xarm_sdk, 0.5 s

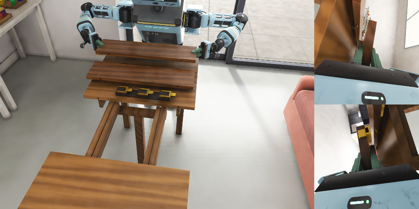R 454 -322 828, 61 79 -1, -1 0 -100, 22. L 434 276 827, 67 -74 -1, 1 0 100, 22. Base. Camera 1844 308 1691, -72 -14 -68, -18 98 0
right.set_servo_cartesian([453.6, -322.1, 827.7, -90.4, 0.4, -37.9])
right.set_gripper_position(169)
left.set_servo_cartesian([434.2, 275.8, 827.3, 90.3, 0.4, 42.4])
left.set_gripper_position(169)
base.move(0.0, 0.0, 0.0)

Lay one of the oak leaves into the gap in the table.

right.set_servo_cartesian([547.2, -311.3, 850.9, -90.2, 0.1, -38.1])
right.set_gripper_position(0)
left.set_servo_cartesian([528.4, 287.7, 851.1, 89.8, 0.7, 42.3])
left.set_gripper_position(0)
base.move(-0.1, 0.3, 0.0)
